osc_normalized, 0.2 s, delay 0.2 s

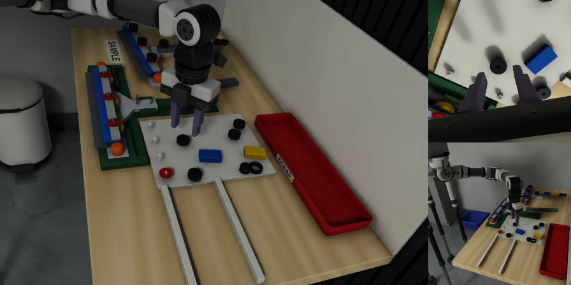R 704 -1 52, 0 -2 -100, 72 -69 1, 41. Base. Camera 512 -601 536, 31 71 -64, 95 -29 15

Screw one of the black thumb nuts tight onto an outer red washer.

[0.000, 0.003, -0.013, 0.001, 0.001, 0.044, 0.26, 0.000, 0.000, 0.000]
